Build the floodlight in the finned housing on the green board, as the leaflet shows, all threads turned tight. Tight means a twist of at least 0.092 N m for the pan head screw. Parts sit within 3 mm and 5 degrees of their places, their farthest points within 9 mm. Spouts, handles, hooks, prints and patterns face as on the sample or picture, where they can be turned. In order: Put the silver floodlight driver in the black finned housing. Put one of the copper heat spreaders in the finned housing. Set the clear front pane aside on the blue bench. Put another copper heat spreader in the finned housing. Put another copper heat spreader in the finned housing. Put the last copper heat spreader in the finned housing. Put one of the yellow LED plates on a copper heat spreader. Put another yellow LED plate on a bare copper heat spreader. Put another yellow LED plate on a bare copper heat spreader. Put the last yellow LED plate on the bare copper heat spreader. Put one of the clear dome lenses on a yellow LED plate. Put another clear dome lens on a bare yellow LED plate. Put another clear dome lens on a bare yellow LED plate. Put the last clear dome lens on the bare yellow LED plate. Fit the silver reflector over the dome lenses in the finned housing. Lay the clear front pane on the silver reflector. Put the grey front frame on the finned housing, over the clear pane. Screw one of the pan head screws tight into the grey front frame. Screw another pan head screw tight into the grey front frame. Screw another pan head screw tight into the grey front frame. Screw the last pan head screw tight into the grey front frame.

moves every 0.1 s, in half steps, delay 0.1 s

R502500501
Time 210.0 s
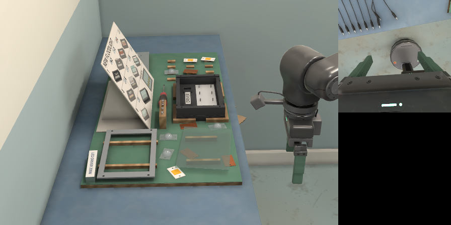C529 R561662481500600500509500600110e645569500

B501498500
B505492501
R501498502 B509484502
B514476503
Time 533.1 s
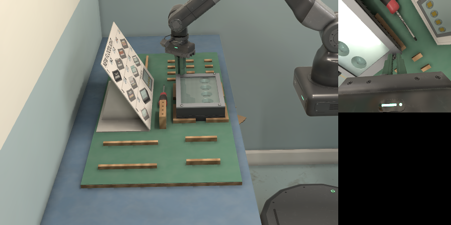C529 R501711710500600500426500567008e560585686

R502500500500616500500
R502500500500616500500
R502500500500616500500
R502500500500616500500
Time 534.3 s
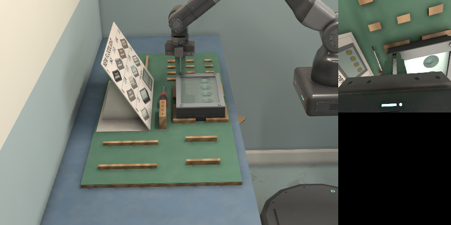C529 R501711710500600500597500474008e560585686

R502500498500618500500
R502500498500612500500
R502500500500596500500
R502500500500574500510
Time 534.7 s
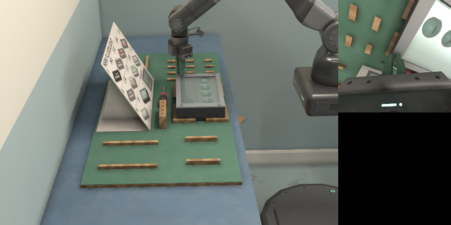C529 R501711710500600500541500409008e560585686

R502500500500542498506
hold
R502500500500502500500
hold
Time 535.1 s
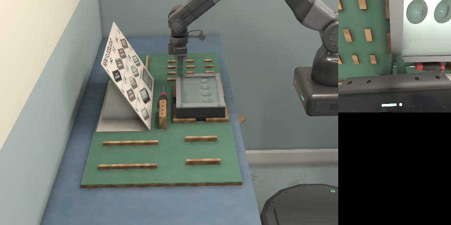C529 R501711710501600500507500400012e560585686

hold
R500498498500494500500
R500498498500470500500
R502498500500440500500
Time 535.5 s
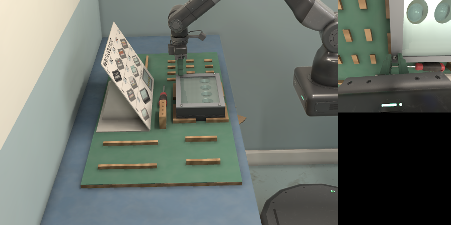C529 R501711710501600500508500400014e560585686

R502498500500412500500
R502498500500392500500
R502498500500384500500
R502498500498384500500
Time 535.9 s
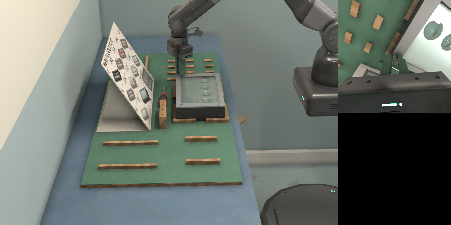C529 R501711710501600500565500424014e560585686

R502498500498384500500
R502500500500384500500
R502500500500382500500
R502498500500382500500
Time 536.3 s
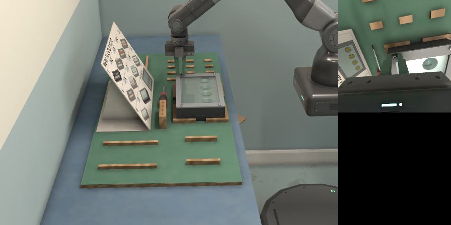C529 R501711710500600500600500503014e560585686

R502498500500384500500
R502498498500384500500
R502498498500382500500
R502498500500382500500
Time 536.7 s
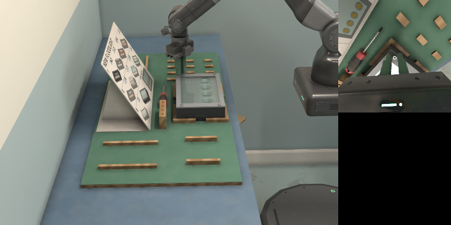C529 R501711710500600500560500580014e560585686

R502500500500384500500
R502500500500384500500
R502498500500384500500
R502498500500384500500
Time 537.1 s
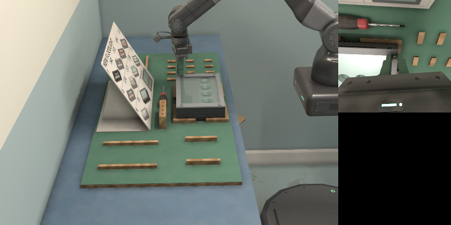C529 R501711710500600500475500597014e560585686

R502498500500382500500
R502498500500382500500
R502498500500384500500
R502498500500384500500
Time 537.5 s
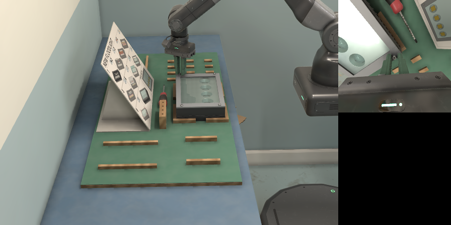C529 R501711710500600500409500541014e560585686

R502498500500384500500
R502500500500384500500
R502500498500382500500
R502498498500386500500
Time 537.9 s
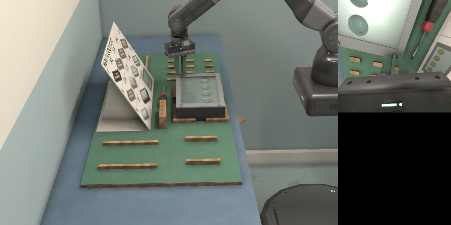C529 R501711710501600500410501455014e560585686

R502498500500404500500
R502498500500426500486
R502498500500458500500
R502498500500486500500
